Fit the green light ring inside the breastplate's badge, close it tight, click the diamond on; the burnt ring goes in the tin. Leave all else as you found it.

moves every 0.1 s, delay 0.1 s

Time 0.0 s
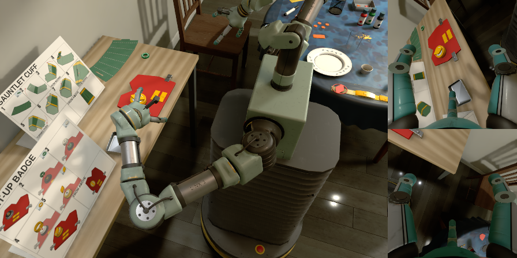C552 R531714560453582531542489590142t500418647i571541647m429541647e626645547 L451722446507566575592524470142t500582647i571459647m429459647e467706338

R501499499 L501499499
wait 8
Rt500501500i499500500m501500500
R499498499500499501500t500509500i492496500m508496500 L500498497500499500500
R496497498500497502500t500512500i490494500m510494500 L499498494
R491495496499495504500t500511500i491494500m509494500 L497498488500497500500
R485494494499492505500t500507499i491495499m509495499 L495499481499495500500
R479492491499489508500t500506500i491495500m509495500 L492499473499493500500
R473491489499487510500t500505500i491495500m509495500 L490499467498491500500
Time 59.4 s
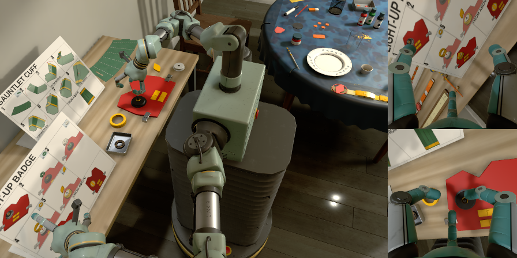C552 R427740500453588507581540542050t500467634i528516634m471516634e484700556 L403722332439566544573524564142t500582647i571459647m429459647e507682291

R509499567509501498500
R509499567508501498500
R509500567506500496500
R509503566504500494500
R508505567501499490500
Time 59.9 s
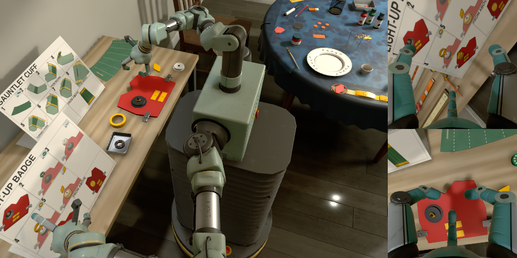C552 R430740532458589517583531547050t500467634i528516634m471516634e506702569 L403722332439566544573524564142t500582647i571459647m429459647e507682291

R508507567498499487500
R508508567495499484500
R508509566493499483500
R507510566492499482500
R507511565492498482500
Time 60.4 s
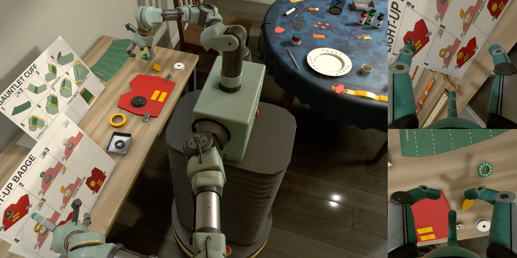C552 R433744558477597511587516547050t500467634i528516634m471516634e513702571 L403722332439566544573524564142t500582647i571459647m429459647e507682291

R506514559492498484500
R506518551494499487500
R505523537496499490500
R504526525497499493500
R502524513e488515494
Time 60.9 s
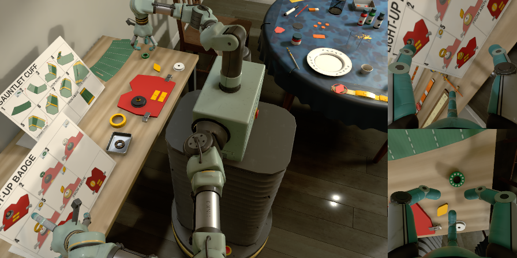C552 R436752580498600501588501548050t500467634i528516634m471516634e507703569 L403722332439566544573524564142t500582647i571459647m429459647e507682291

R501519505500500499500e494518495
R501513501e496515497
R501507500e498512497
R501503500e499507498
Re498502499
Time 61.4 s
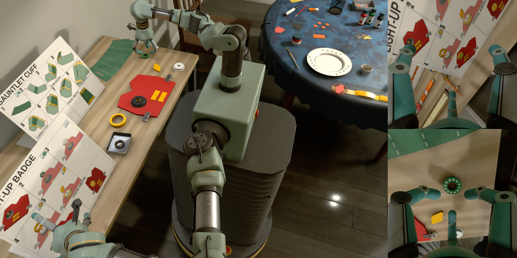C552 R436759582500600500588500548050t500467634i528516634m471516634e504709567 L403722332439566544573524564142t500582647i571459647m429459647e508682291

hold
hold
hold
R499501501e495505497
R497503502e491512494
R494507504e485523488
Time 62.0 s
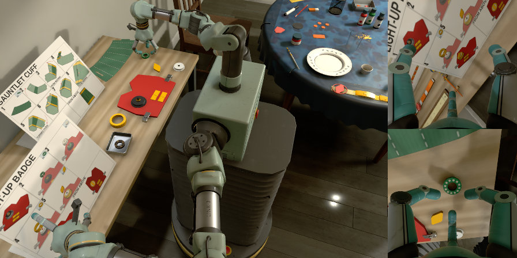C552 R436759583500600500588500548050t500467634i528516634m471516634e504709567 L403722332439566544573524564142t500582647i571459647m429459647e507682291

R493510505e481529484
R494513504e480531482
R497515503e483531482
R499514501e486529482
R501513500e488526483
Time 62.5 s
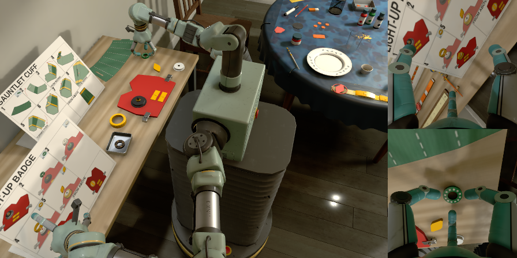C552 R433764584500600500588500548050t500467634i528516634m471516634e498721561 L403722332439566544573524564142t500582647i571459647m429459647e507682291

R502510500e489521485
R502507500e491515488
R502504500e493509492
hold
hold
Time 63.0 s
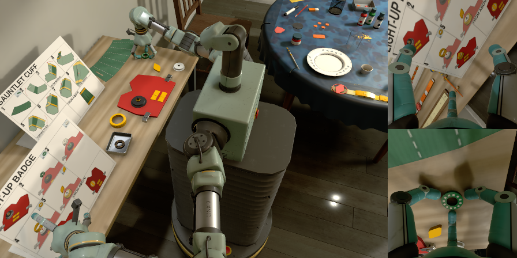C552 R433768584500600500588500548050t500467634i528516634m471516634e494729556 L403722332439566544573524564142t500582647i571459647m429459647e508682291

Rt500504499i496498499m504498499
Rt500508499i493496499m507496499
Rt500502499i496498499m504498499
Rt500503498i494497497m506497497
Rt500508496i490494495m511494495
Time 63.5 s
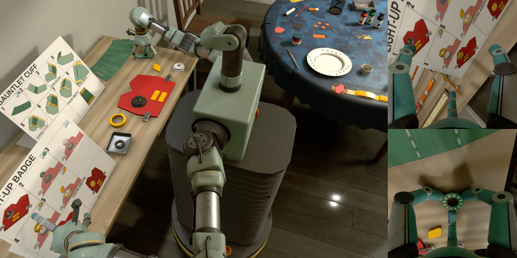C552 R433769585500600500588500548039t500473633i524514632m476514632e494729555 L403722332439566544573524564142t500582647i571459647m429459647e507682291

hold
Rt500507498m509495496
hold
hold
R501496500
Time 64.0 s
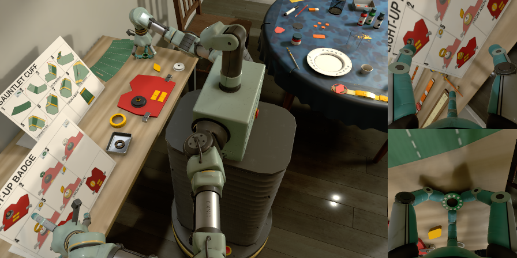C552 R433769584500600500588500548036t500474632i522513631m478513631e494729555 L403722332439566544573524564142t500582647i571459647m429459647e507682291

R501492500
R501482500
R501473500
R501464499
R501459496501500501500
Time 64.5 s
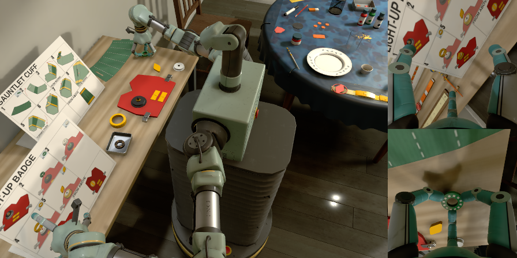C552 R433764584500600500588500548036t500474632i522513631m478513631e494727557 L403722332439566544573524564142t500582647i571459647m429459647e508682291

R502459489502499503500e511476515
R502463479503498506500e520481517
R503471465505497510500e526493516
R503477452507496514500e527504512
R504483441509495516500e525514507
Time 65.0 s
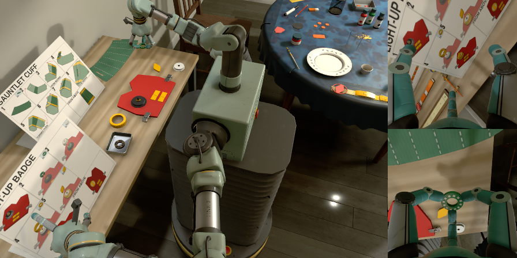C552 R433748578493600504587504549036t500474632i522513631m478513631e500718563 L403722332439566544573524564142t500582647i571459647m429459647e508682291

R503485436510494518500
R503487434511494517500
R502489434510494515500
R502493434506495510500e492493499
R501497434503495503500
